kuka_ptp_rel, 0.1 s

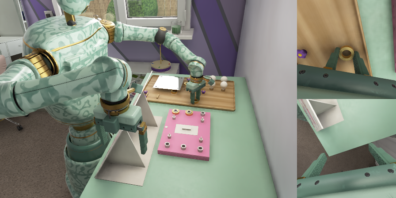R joints 120 61 -100 94 -120 120 -100, 509 -369 282, 0 1 -100, 100 3 0, 110. L joints 86 43 -98 75 -119 82 -15, 566 299 19, 1 -2 -100, -43 -90 1, 36. Torso joints 273. Base. Camera 767 -731 700, -36 76 -54, 92 39 -7

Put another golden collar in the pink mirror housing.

R: PTP_REL {A1 0.02, A2 0.05, A3 0.01, A4 0.07, A5 0.00, A6 0.01, A7 0.02}
L: PTP_REL {A1 1.41, A2 0.54, A3 -0.09, A4 1.17, A5 0.04, A6 1.41, A7 -0.36}
L: GRIP(25.6)
